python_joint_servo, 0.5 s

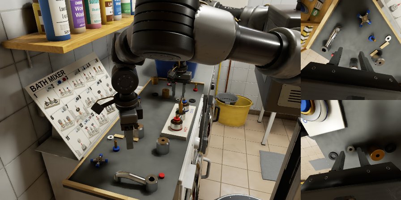R joints 99 24 -118 115 -65 -2 88, 455 -183 898, 0 0 -100, 100 0 0, 38. L joints 112 38 -126 106 -65 11 4, 516 314 969, 0 0 -100, 50 -87 0, 50. Torso joints 756. Base. Camera 274 831 1407, 27 -84 -47, -95 -31 -1
right.servo_j([1.734, 0.426, -2.057, 2.009, -1.130, -0.037, 1.541])
right.gripper.move(0.038)
left.servo_j([1.962, 0.669, -2.192, 1.842, -1.137, 0.196, 0.069])
left.gripper.move(0.050)
torso.move(0.756)
base.move(0.000, 0.000, 0.000)

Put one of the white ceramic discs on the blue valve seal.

right.servo_j([1.695, 0.415, -2.092, 1.976, -1.093, -0.073, 1.516])
left.servo_j([1.909, 0.559, -2.174, 1.696, -1.124, 0.232, 0.050])
left.gripper.move(0.038)
